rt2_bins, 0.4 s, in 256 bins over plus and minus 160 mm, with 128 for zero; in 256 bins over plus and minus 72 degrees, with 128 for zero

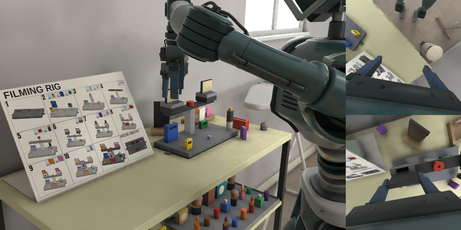R 486 -406 220, 9 -6 -99, -54 -84 0, 75. L 416 -12 324, 0 0 -100, 0 100 0, 110. Base. Camera 296 927 534, 13 -95 -29, -99 -14 1

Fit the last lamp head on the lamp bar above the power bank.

0 128 128 128 128 128 129 47 128 128 128 128 128 128 0 128 128 128
